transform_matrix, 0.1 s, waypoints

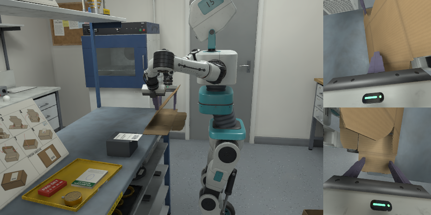R 372 -233 897, 0 24 -97, 100 0 0, 90. L 382 61 983, 0 -51 -86, -100 1 -1, 0. Base. Camera 52 1562 1400, 19 -95 -26, -98 -19 -3
right matrix: 0.000 1.000 0.002 0.372 0.971 -0.001 0.240 -0.233 0.240 0.002 -0.971 0.897; gripper: 0.090
left matrix: -0.011 -1.000 0.001 0.382 -0.858 0.009 -0.514 0.061 0.514 -0.006 -0.858 0.983; gripper: 0.000
base: 0.000 0.000 0.000

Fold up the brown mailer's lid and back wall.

right matrix: 0.005 1.000 0.008 0.372 0.970 -0.007 0.243 -0.233 0.243 0.006 -0.970 0.890
left matrix: -0.009 -1.000 -0.004 0.375 -0.882 0.010 -0.472 0.060 0.472 -0.001 -0.882 0.957
